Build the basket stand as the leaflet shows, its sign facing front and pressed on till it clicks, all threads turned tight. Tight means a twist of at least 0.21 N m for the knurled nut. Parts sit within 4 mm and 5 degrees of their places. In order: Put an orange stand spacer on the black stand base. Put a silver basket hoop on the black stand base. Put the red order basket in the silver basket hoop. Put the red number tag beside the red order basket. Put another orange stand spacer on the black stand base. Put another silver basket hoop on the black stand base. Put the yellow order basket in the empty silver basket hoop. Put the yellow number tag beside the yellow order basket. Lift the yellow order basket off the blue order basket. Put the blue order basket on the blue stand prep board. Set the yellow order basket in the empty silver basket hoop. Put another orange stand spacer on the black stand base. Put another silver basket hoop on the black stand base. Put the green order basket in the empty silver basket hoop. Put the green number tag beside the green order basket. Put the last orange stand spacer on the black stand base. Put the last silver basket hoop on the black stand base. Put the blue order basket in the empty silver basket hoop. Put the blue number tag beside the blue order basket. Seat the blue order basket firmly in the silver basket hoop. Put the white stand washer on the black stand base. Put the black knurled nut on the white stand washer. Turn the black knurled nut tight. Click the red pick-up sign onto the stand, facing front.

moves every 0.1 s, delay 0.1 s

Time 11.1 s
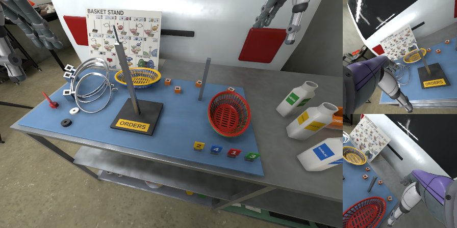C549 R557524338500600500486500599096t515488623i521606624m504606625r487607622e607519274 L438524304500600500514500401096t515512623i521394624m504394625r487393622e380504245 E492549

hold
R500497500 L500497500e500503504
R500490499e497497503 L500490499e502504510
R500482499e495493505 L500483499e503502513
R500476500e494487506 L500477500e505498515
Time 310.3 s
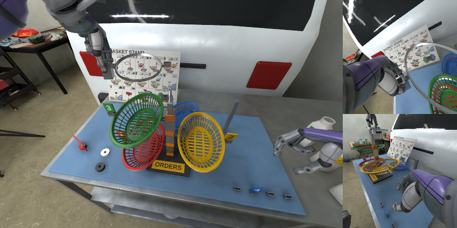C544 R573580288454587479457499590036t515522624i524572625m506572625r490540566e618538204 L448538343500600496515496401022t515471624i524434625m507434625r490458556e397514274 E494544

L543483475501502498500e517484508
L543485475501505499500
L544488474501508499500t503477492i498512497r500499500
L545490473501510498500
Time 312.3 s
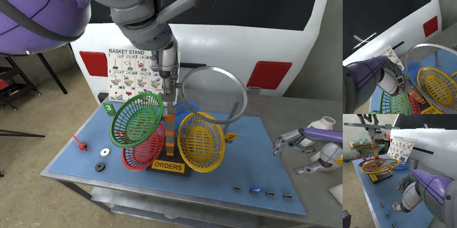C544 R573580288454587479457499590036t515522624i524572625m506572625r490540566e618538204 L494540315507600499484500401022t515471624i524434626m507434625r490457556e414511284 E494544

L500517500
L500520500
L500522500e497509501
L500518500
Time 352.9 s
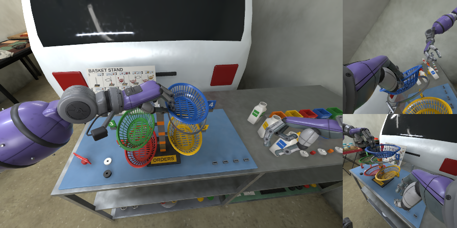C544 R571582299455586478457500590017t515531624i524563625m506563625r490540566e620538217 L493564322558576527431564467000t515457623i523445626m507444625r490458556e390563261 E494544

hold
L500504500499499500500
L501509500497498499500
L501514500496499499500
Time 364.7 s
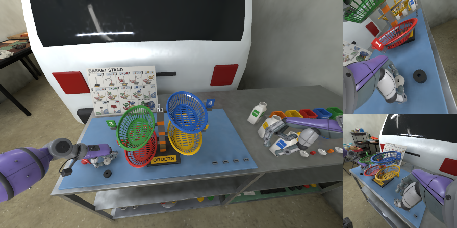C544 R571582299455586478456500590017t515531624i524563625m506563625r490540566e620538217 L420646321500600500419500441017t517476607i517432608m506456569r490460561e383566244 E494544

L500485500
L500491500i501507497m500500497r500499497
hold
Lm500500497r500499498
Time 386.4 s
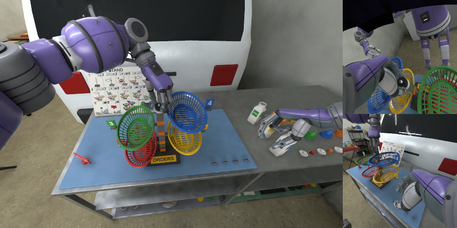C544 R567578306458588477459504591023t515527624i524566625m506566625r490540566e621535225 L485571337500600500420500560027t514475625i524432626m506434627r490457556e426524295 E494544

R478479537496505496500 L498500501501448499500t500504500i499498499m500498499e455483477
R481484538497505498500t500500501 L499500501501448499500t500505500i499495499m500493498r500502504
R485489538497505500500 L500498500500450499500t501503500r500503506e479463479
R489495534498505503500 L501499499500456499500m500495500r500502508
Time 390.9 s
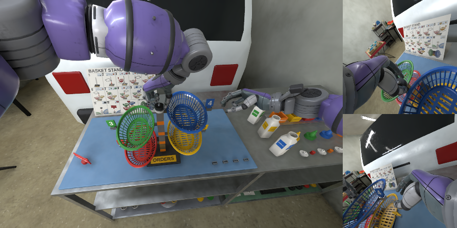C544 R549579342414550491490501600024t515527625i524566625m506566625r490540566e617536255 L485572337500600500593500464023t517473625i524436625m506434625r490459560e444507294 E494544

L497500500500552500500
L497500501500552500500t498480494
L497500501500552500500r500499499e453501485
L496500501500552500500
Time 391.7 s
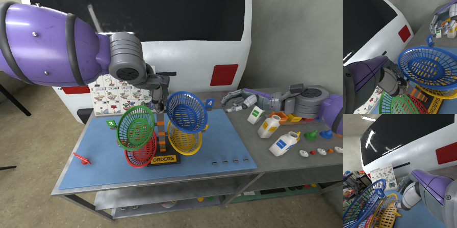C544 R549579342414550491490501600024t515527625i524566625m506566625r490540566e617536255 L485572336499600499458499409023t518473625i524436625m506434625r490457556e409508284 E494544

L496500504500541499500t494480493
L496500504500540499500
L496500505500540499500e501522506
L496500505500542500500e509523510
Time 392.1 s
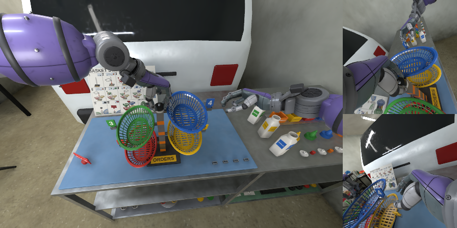C544 R549579342414550491490500600024t515527625i524566625m506566625r490540566e617536255 L485572336500600500413500451023t517472624i524436625m506433625r490457555e403515283 E494544

L497500505500545500500e519524515
L498500504500549499500t494482495i498510497m501510497e529521519
L499501504500550499500e540515522
L500501504500552500500e550509522
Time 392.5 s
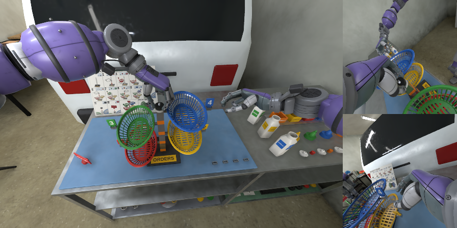C544 R549579342414550491490501600024t515527625i524566625m506566625r490540566e617536256 L485572336500600500402500518023t516472624i524435626m507432626r490457555e411525289 E494544

L500500504500552500500e559503520
L501501503500552500500e564499516
L501500502500548501500
L502500502500529501500
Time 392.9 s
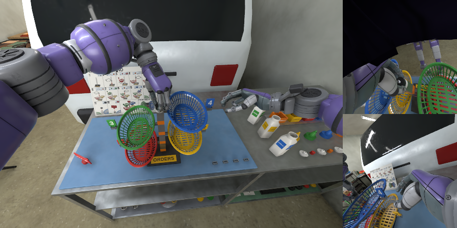C544 R549579342414550491490500600024t515527625i524566625m506566625r490540566e617536256 L484572336501600500443501582023t515471624i524435626m507431626r490457555e434527297 E494544

hold
Lt498484495
hold
Lt499488497i498507498m499509497
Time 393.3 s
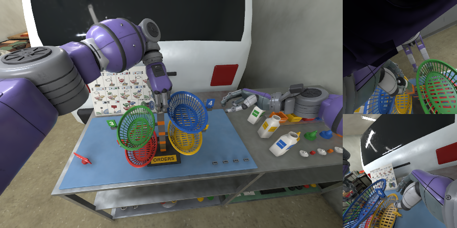C544 R549579342414550491490500600024t515527625i524566625m506566625r490540566e617536256 L484572336500600499457501590023t514471624i524435626m508431626r490457555e444527298 E494544

Lt499497499i499502499m500503499
Lt500501500i500499500m500499500
Li500499500m500499500
Lt499502500i500499500m500499500
Lt499503500i500499500m500498500
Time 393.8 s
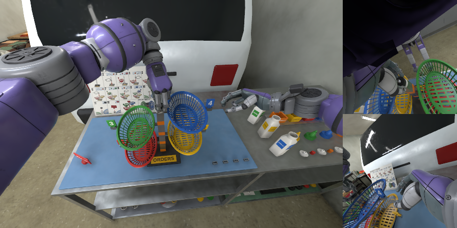C544 R549579342414550491490500600024t515527625i524566625m506566625r490540566e617536255 L484572337500600500457500590027t515472625i525432626m508429626r490457555e444527298 E494544

Lt500507500i499495500m500495500r500501502
Li499494499m499495499r500502506
Lm499498499r500502508
Li499498500m499502499r500502507
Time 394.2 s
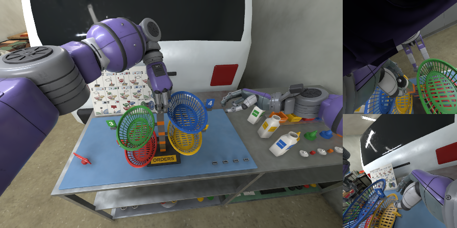C544 R549579342414550491490501600024t515527625i524566625m506566625r490540566e617536255 L485572337500600500456500590037t514478625i524428626m508425626r490458557e444526297 E494544

L500500500500495500500i500501500r500501505
L500500501500477500500
L499500501500458500500i500501500e447502492
L498500500500450500500r500500501
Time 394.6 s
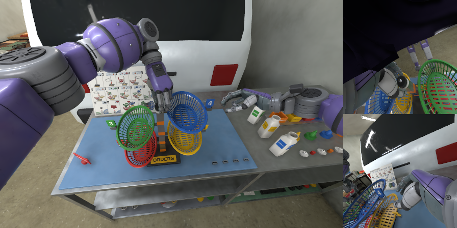C544 R549579342414550491490501600024t515527625i524566625m506566625r490540566e616536255 L485572337500600500443500582038t514479624i524426625m507426625r490460565e438527297 E494544

L499499499500448499500e440497481
L500500499500447499500
L500499500500447499500e454487477
L500500500500450499500
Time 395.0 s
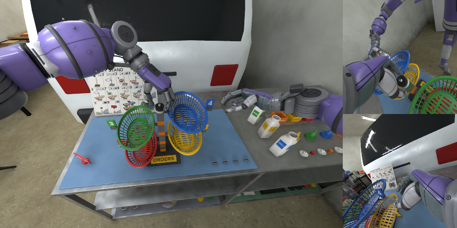C544 R549579342414550491490500600024t515527625i524566625m506566625r490540566e617536255 L485572337498600500402499520038t514479624i524427625m507426625r490460566e415526290 E494544

L500499500501451499500e476469481
L500499499501457498500
L500499499501461498500e498465489
L500500500500462499500
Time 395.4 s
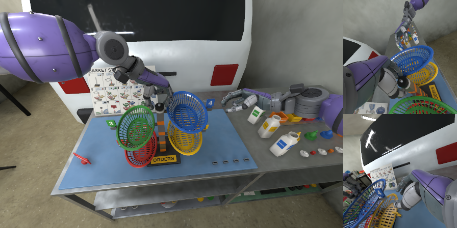C544 R549579342414550491490501600024t515527625i524566625m506566625r490540566e617536255 L484572337499600500413499451038t514479624i524427625m507426625r490460566e404514283 E494544

L500500500500462500500e508482499
L501501499500462500500e509497505
L501499500500459500500
L500499501500454500500
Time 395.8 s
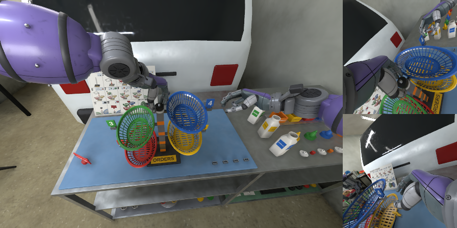C544 R549579342414550491490501600024t515527625i524566625m506566625r490540566e617536255 L484572337500600500453500412038t514479624i524427625m507426625r490460566e407506282 E494544

L501499501500449500500e538489515
L501500500500448501500
L500500500500447501500e546495515
L500501500500449501500t501500500
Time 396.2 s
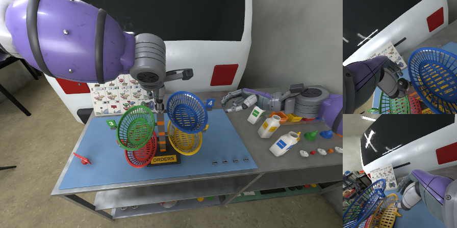C544 R549579342414550491490500600024t515527625i524566625m506566625r490540566e617536255 L485572337501600500515500401038t514480625i524427625m507426625r490460566e422502288 E494544

L500500500499448501500e546505512
L501500499499448500500e547504509
L501500499499448500500
L501500499499449500500e534522509
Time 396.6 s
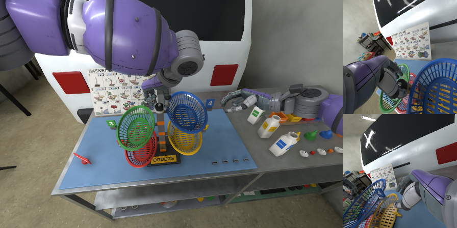C544 R549579342414550491490501600024t515527625i524566625m506566625r490540566e617536255 L484572337501600500586500448039t515480625i524427625m507426625r490460566e441503292 E494544

L501500499499461501500e522527508
L500502499499481501500
hold
hold
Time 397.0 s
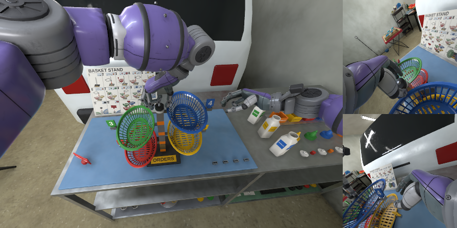C544 R549579342414550491490501600024t515527625i524566625m506566625r490540566e617536255 L485572337500600499600500501039t515480625i524427625m507426625r490460566e450512295 E494544

R500500500
L500500500t500494500i500505500m500505500
hold
Li500506500m500505500
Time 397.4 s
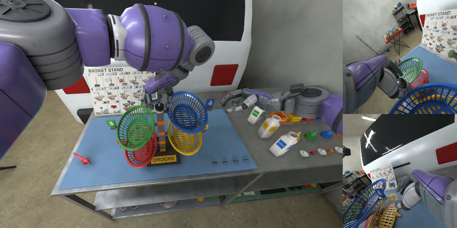C544 R549579342414550491490501600024t515527625i524566625m506566625r490540566e617536255 L485572337500600500600500502037t515479625i524427626m507427625r490460566e450512295 E494544

Lt500500499i500506500m500505500
Lt500501500i500506500m500505500
Li500506500m500505500
Li500506500m500500499
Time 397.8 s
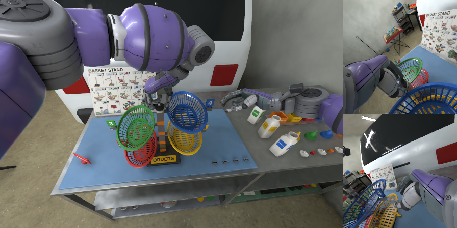C544 R549579342414550491490501600024t515527625i524566625m506566625r490540566e617536255 L485572337500600500600500501028t515477624i524435626m507433626r490460566e450512295 E494544

Li500506500
Lt500491499i499503499m500504499
Lt501485497i499505498m499508498r500500497
L501500500501512500500t501483496i498507497m499509498
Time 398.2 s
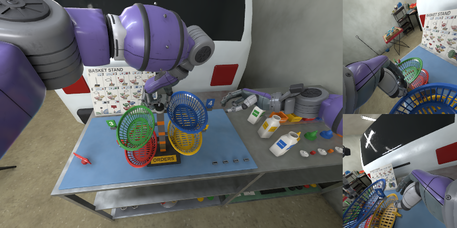C544 R549579342414550491490501600024t515527625i524566625m506566625r490540566e617536255 L484572337500600500600500501027t515477625i524438626m507434625r490460566e450512295 E494544

L501500501501532500500t501486496m499507497r500500497e483480494
L500500500500545500500r500500497
L499500500499549500500t501486496i499508497m500508497r500500497
L499500500499551500500t500483496i499509497
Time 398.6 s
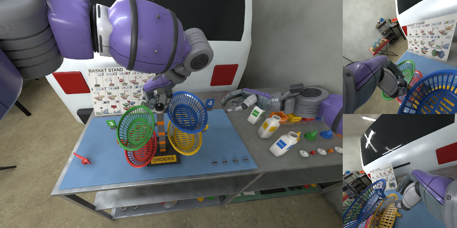C544 R549579342414550491490500600024t515527625i524566625m506566625r490540566e617536256 L485572337500600500593500462024t516476624i523438626m506435625r490460562e444506294 E494544

L499500500500550500500t499481495i499509497m500508497r500499497
L499499500500550499500e455498488
L498499500500551499500r500499497
L498500500500550500500t498481495e455505484
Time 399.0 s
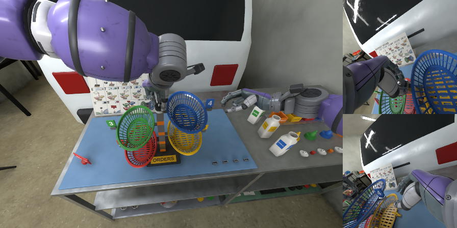C544 R549579342414550491490501600024t515527625i524566625m506566625r490540566e617536255 L485572337500600500540500409024t517476624i524439625m506436625r490459559e426503290 E494544

L497500500500549500500
L497500500500548499500t497481495r500499499
L496500501500546499500e472513488
L496500502500543500500e481512492
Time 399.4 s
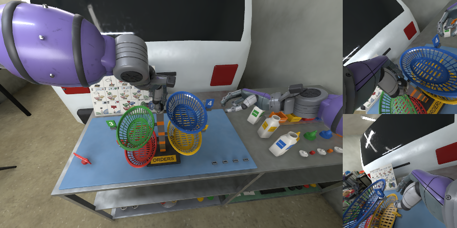C544 R548579342414550491490501600024t515527625i524566625m506566625r490540566e616536256 L485572337500600500467500405024t517475624i524438626m506436625r490458557e409508284 E494544

L496499502500539500500e488516497
L496500503499538499500t496483495i498511496m500509497r500499499e494518501
L496500503499539499500e499522505
L496500504500541500500e506527510
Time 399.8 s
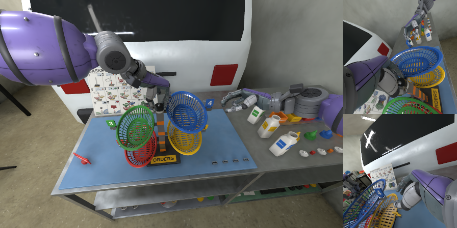C544 R549579342414550491490500600024t515527625i524566625m506566625r490540566e616536256 L485572336499600500418500443024t517475624i524437626m506435625r490457556e404513282 E494544

L496500504500543500500e516527515
L496500504499546500500t494483495e526522518
L497500504499549500500e537516521
L497500504499551500500e547511522
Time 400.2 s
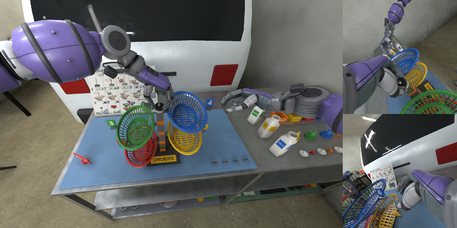C544 R549579342414550491490500600024t515527625i524566625m506566625r490540566e617536256 L485572336500600501400499504024t517474624i524436626m506434625r490457556e410524288 E494544

L498500503499551500500e555505520
L499500503500550500500
L500500502500544501500t498485496m500512496
L500500501499525501500
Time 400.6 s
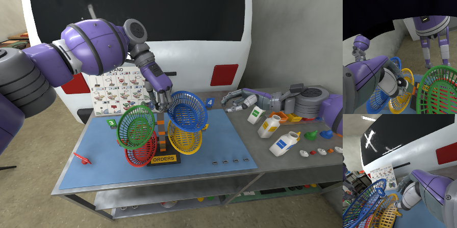C544 R549579342414550491490500600024t515527625i524566625m506566625r490540566e617536256 L485572337501600501431500572024t514474624i524437625m506434626r490457556e431527296 E494544

L501500502499507501500
hold
hold
hold
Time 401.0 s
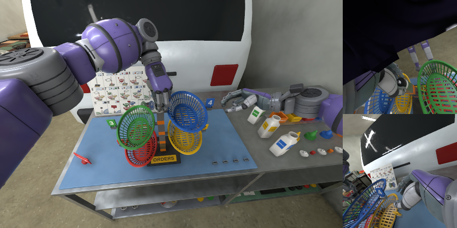C544 R549579342414550491490500600024t515527625i524566625m506566625r490540566e617536256 L485572336501600500449501586024t515474624i524437625m507434626r490457556e441527298 E494544

hold
R497501501 Lt499490498i499508498m499508497
R492501500 L500500502500496500500t500498500i500502500m500502500
R487500499 L500500503500479500500t500501500i500499500m500499500e474498496
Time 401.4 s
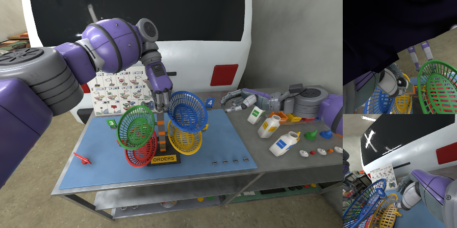C544 R548579342414550491490500600024t515527625i524566625m506566625r490540566e617536256 L485572336500600500449500586024t515474624i524437626m507434626r490457556e441527298 E494544

R482500499 L500500503500459500500t499502500i499499500m500499500
R480500499 L499500502500450500500t499503500i499500499m500499499
R480500498501500500500 L499500502500448500500t500503500i499500499m500498500e445496481
R482500498 L499500501500449499500t500506500i499495499m500494499r500501502
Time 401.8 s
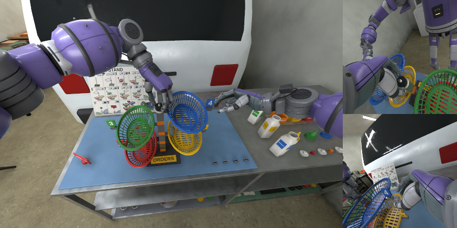C544 R540579341414550491490500600024t515527625i524566625m506566625r490540566e616536257 L485572337499600501410499544030t514476624i525431626m507430626r490457556e424527294 E494544

R484501499 L500500501500448499500t500503500i498494499r500501505e459486478
R488500502 L500500501499451498500m500497499r500501506
R494500504 L500499500499453498500i499498500r500501505e480469482
R498501503 L500500499500457499500i500501500m500501500r500501505
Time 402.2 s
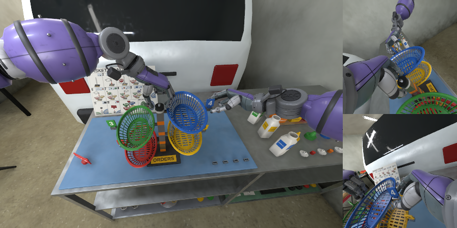C544 R534579342414550492490500599024t515527625i524566625m506566625r490540566e615536260 L485572337499600500404499471039t514479624i523425625m507426625r490458561e407521285 E494544

R500500502 L500499499500461499500t501500500r500501504e501463490
L500500499500462499500r500501503
R500500501 L500500500500462500500r500501502e507487500
L500500501500460500500
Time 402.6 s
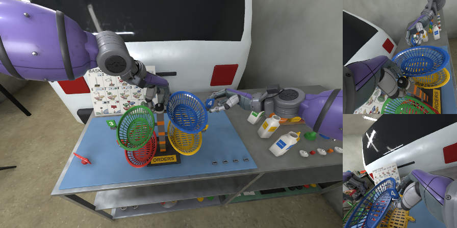C544 R533579343414550492490500599024t515527625i524566625m506566625r490540566e614536261 L484572337499600500436500423038t515479624i524427625m507426625r490459565e406505281 E494544

L500500501500456500500
L500499501500453500500
L501500500500451500500
L501500501500450501500e543492515
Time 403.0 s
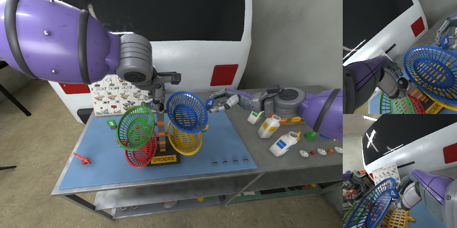C544 R533579343414550492490500600024t515527625i524566625m506566625r490540566e614536261 L484572337501600500498500400038t515479624i524427625m507426625r490460566e414503285 E494544

L500500500500448501500
L500500500500449501500
L501500500500449501500e546506512
L500500500499450501500
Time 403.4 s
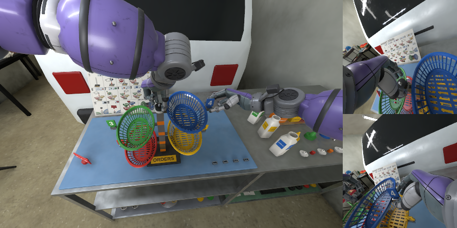C544 R533579343414550492490500600024t515527625i524566625m506566625r490540566e614536261 L484572337501600501568500427039t515480624i524427625m507426625r490460566e432501291 E494544

L500500499499450500500
L501500499499449500500
L501501499499461500500e522526508
L501502499499481501500e508524506
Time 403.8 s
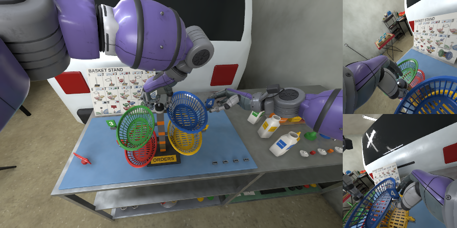C544 R533579342414550492490500600024t515527625i524566625m506566625r490540566e614536261 L485571337500600500600500492038t515480624i524427625m507426625r490460566e448507294 E494544

L499503499
L499501499500500500500
L500500500
hold
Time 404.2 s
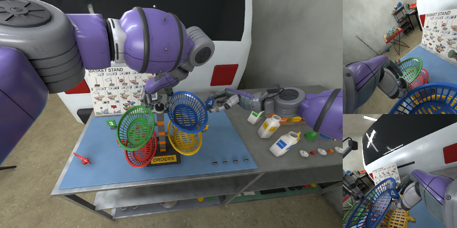C544 R533579343414550492490500600024t515527625i524566625m506566625r490540566e614536261 L484572337500600500600500502038t515480624i524427625m507426625r490460566e450513296 E494544

hold
Lt500495500i500504500m500505500
hold
Li500504500
Lt500501500i500504500m500505500
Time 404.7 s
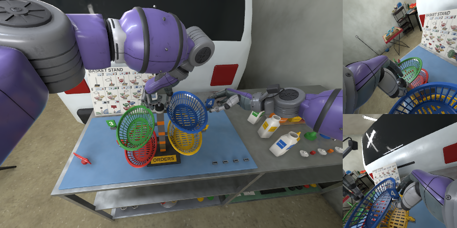C544 R533579342414550492490500600024t515527625i524566625m506566625r490540566e614536261 L485572337500600500600500501032t515477624i524430625m507431625r490460566e450513296 E494544

Li500504500m500505500
Li500504500
Li500505500m499500500
Li500505500
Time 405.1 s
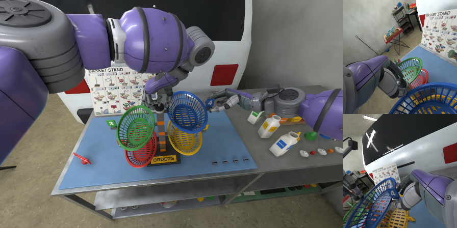C544 R533579342414550492490500600024t515527625i524566625m506566625r490540566e615536261 L485572337500600500600500501029t515478624i524435625m507434625r490460566e450513296 E494544

Li500505500m500499500
Lt500497500i500501500m500502500
Lt500492499i499503499m500504499r500500498
Lt500491498m500505498r500500497
L501500500500511500500t500491498i499504498e495492498
